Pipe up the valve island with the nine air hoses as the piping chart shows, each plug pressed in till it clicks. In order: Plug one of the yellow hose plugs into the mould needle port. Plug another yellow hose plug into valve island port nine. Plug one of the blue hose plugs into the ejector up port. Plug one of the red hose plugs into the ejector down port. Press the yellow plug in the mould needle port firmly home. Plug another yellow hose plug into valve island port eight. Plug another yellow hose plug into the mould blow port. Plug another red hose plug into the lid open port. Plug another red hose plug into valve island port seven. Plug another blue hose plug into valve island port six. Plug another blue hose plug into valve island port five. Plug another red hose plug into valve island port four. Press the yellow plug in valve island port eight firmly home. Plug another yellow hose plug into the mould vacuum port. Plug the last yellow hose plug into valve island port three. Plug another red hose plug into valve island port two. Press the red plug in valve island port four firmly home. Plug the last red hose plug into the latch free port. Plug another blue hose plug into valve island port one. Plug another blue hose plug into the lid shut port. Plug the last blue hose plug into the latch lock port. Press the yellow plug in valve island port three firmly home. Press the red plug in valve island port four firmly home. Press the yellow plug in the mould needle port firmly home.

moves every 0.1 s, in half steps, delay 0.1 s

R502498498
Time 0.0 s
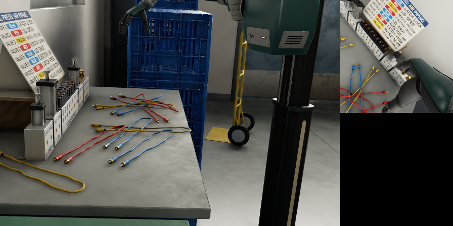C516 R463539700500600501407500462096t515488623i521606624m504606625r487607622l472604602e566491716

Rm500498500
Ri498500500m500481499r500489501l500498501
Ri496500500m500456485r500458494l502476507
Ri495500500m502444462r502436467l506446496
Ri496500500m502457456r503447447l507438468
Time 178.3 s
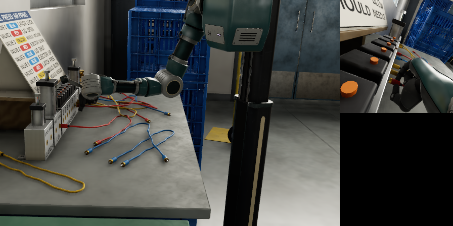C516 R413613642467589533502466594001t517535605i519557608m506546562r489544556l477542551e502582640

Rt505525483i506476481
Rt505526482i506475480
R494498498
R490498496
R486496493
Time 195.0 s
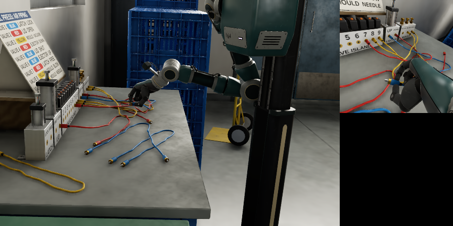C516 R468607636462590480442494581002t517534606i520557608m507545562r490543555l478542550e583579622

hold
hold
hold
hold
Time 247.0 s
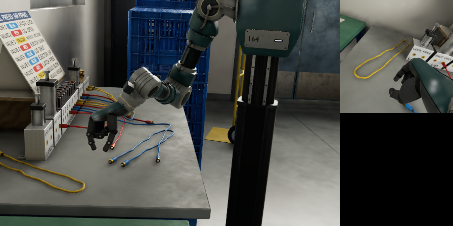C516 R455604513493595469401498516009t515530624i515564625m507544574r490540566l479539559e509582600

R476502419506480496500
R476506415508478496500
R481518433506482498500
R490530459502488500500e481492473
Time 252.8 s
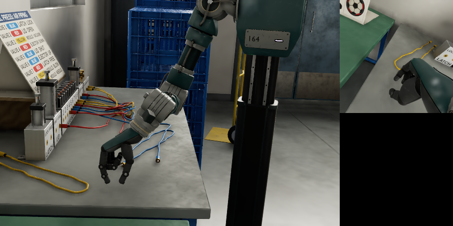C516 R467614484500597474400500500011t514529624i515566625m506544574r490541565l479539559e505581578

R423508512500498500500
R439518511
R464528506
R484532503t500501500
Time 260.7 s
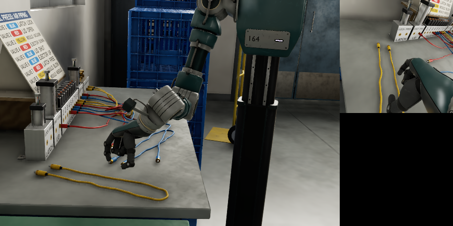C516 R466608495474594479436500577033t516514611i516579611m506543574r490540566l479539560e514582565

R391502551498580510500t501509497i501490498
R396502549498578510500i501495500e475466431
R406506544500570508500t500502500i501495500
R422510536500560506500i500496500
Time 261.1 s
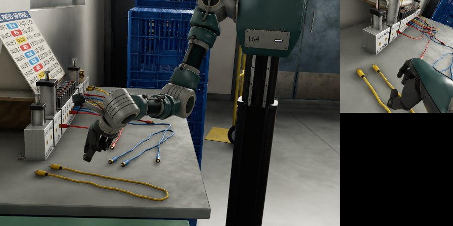C516 R443609505461592494486500599018t517524606i517570608m506543574r490540566l479539560e510577554

R445518527500542506500
R467526518500526504500t500503500
R488518509500512502500t500502500
R498506504500504502500t500502499i500497499l500500499
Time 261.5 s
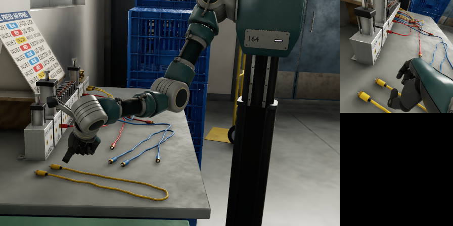C516 R432613511459591506513500599015t517525607i517566608m506543574r490540566l479539560e503571545

Rt500501500i500501500l500499500
Rt500502499i500499499
Rt501501500i500501500l500500501
R502498500
R500500500
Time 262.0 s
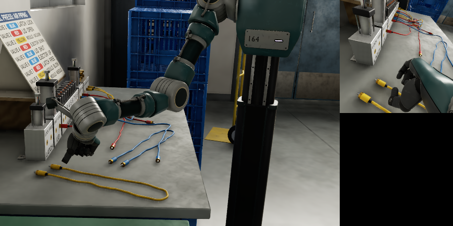C516 R432614511458591506513500599012t517527606i518566607m506543574r490540566l478539560e503570545

R484508503500496500500
R468520506500494500500
R462532508500492500500e486486489
R466538506500492500500e489486487
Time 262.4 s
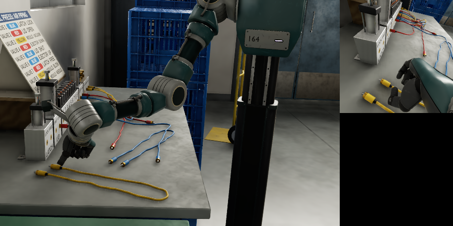C516 R428617511458591505511500599012t518527606i518566607m506543574r490540566l478539560e501569545

R480536503e490486490
R490530502
R500518502498498500500
R502506502
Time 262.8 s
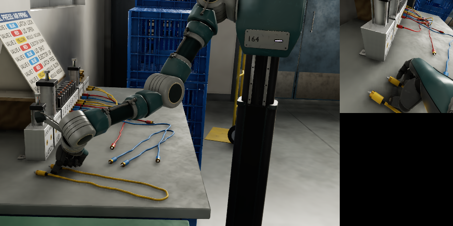C516 R424624512458591504508499600012t518527606i518566607m506543574r490540566l478539560e499567543

Rt499500501
Ri500501501
hold
hold
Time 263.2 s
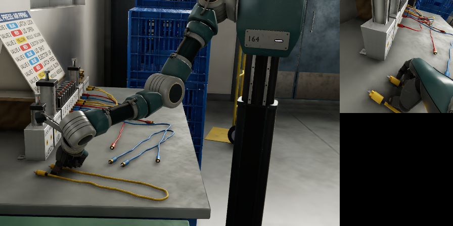C516 R423624512458591503507500600012t518528606i518566607m506543574r490540566l478539560e499567543

hold
Rt499502500i500498500
Rt499505500i500495500
hold
Rt500504500i500495500
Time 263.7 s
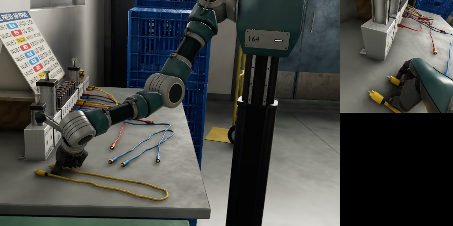C516 R423624512458591503507500600010t518529606i518564608m506543574r490540566l478539560e499567543

Ri501495500
hold
Ri500500501
Rt500501499i500498499r500500499l501500499
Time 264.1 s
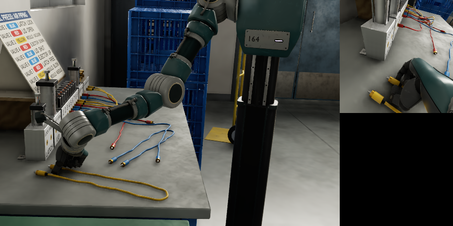C516 R423624512458591503507500600004t518532606i518560608m506543574r490540566l478539560e499567543

Rt501505497i501495497m500500497r500500497l501500497
Rt501508496i502492495
Ri501492496m500500497r500500497
R504492500t500506498i501494498m500500497r500500497l501500497
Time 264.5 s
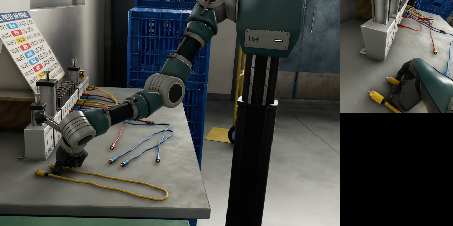C516 R423624512458591503507500600002t518534605i519558607m506543572r490540563l479539558e499567543

R504482500500500502500t500502500i500496500m500500497
R506468500502500508500m500500497r500500497
R508458502501500512500i500496498m500500497r500500497l500500498
R510454500501500514500m500500497l500500498
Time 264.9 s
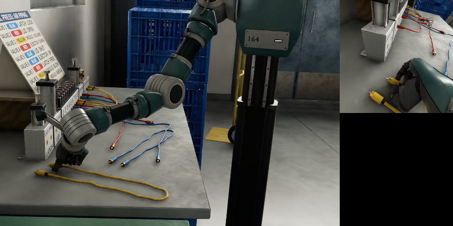C516 R424621512457590503507500600002t518534606i519558608m506543568r490540561l479539555e500568543

R510454500501500514500t500503498m500500497r500501498l500500498
R508470500502500510500
Rm500501498r500501499l500501499
hold
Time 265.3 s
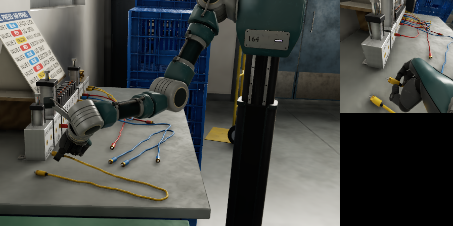C516 R425613512449586504507500600002t518534606i518558608m507544565r490541558l479539553e503571546

Rr499501499l500501499
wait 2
Rr500501499l500501499
R502496502
hold
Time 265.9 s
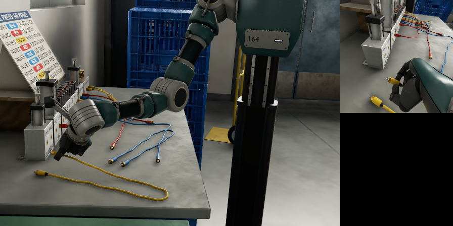C516 R425613512449586504507499600003t518534606i518558608m506545564r490542557l478541551e503570545

hold
hold
R508472506500502506500t500504498i501494497
R511442513501502514500t501508496i502490494m500500501r500500501l500500501
R517410517503502522500t502512494i503487492
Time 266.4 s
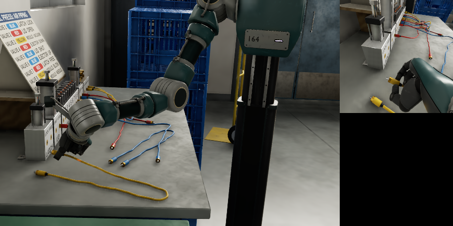C516 R425613512449586504507499600003t518534606i518558608m506545564r490542556l478541551e503571546

R521394521505504526500t502515492i503485491m500501500r500501500
R523382523505504528500t503517490i504484489l501500499e520512507
R523378525507504530500t503520488i504482487m500500499e532508492
R523376527507504530500t504522487i505479485m500500499e537506484
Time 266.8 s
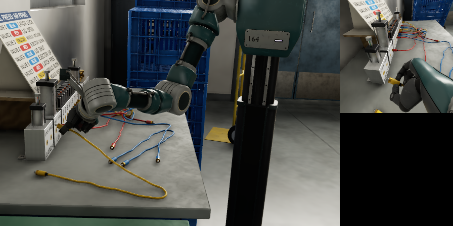C516 R428591515435576507509499600002t518535605i519557607m506545564r490543557l478541552e506574550

R523376529509506530500t504524485i506477483e529502483
R522380539509510530500t504525483i506476481e519500487
R522386553509514528500e512500491
R519396573507520524500e506500496
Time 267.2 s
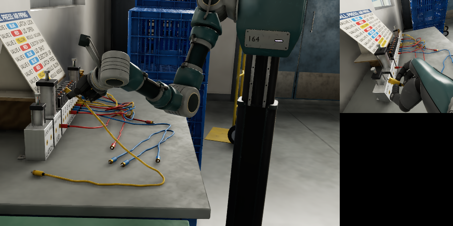C516 R432566521422561513513496599001t518535605i519557607m507545563r490543556l479541551e513575547

R518406587507524520500e510500492
R515414597509528518500e525496479
R517420601511528519500e517496483
R517420601511530517500
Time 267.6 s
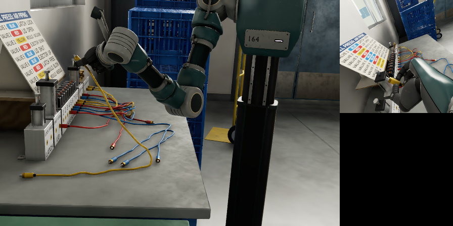C516 R435547538417548527528494596001t518535605i519557607m507545563r490543556l479541551e516576546

R517422605511530517500
R521434609509530512500
R529454613508530508500
R539488614504526502500e517514521
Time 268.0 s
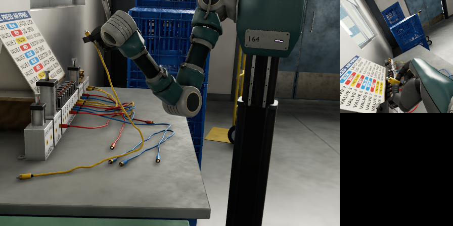C516 R439532559420538546547492588001t518535605i519557607m507545563r490543556l479541551e512576548

R547520610500524496500e541522526
R553546607498522492500e550528538
R553554605496522490500e546528546
R551560605495520488500e552524537
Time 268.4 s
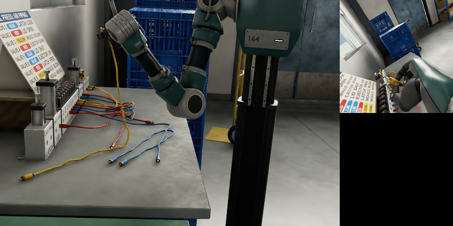C516 R446532579428538558559490580001t518535605i519557607m507545563r490543556l479541551e518580554

R553560603493520488500e548522544
R555560603492520490500e539522564
R553558603492520490500e530522590
R551558605492520490500e529520602
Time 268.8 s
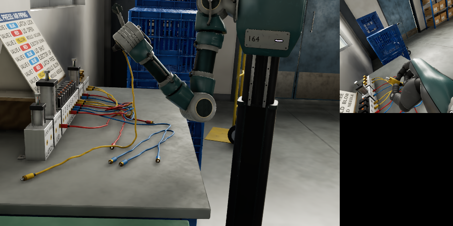C516 R457544600439545565569488572001t518535605i519557607m507545563r490543556l479541551e528585564

R551556605491518488500e533512596
R547558606489516487500e540506576
R543556606489514487500e543500558
R535556608489510487500e540498550
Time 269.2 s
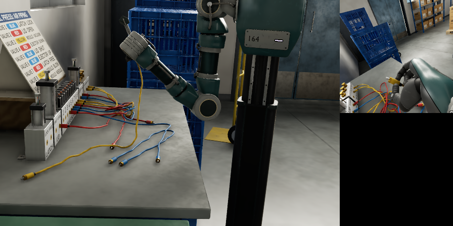C516 R468558623453554569577487563001t518535605i519557607m507545563r490543556l479541551e536587583

R529556609487506487500e534496546
R525556613485504485500e528496545
R525558613485504485500e524494545
R523556613485502485500e509496520
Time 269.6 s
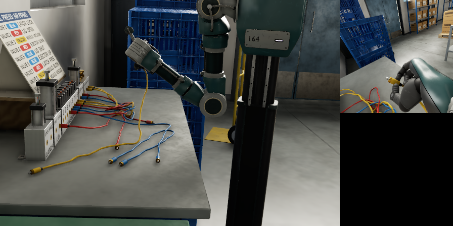C516 R474570645461564567579485560001t518535605i519557607m507545563r490543556l479541551e543587592

R521556611487502485500e487504481
R521558609487502485500e460508456
R515560607487502485500e436508457
R491558604487496487500e428502493
